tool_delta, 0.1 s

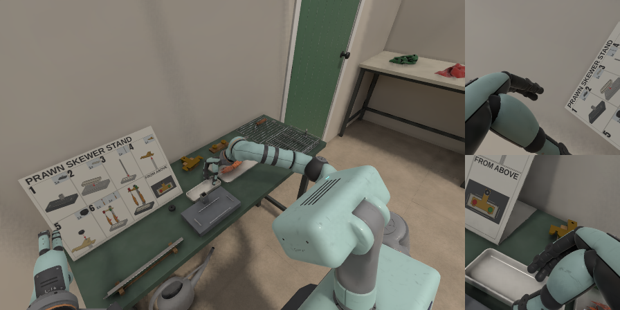R -113 664 676, -33 89 -32, -70 0 71, 30, tips 13 0 105, 20 42 105, 5 42 104. L -338 424 214, -56 66 50, 28 72 -64, 81, tips 13 10 103, 20 -89 104, 5 -89 105. Base. Camera 727, -1 63 78, 100 2 0

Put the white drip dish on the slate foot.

R500500501500500500497t500503499i500499500m500499500 L500500501t500500500i500500500
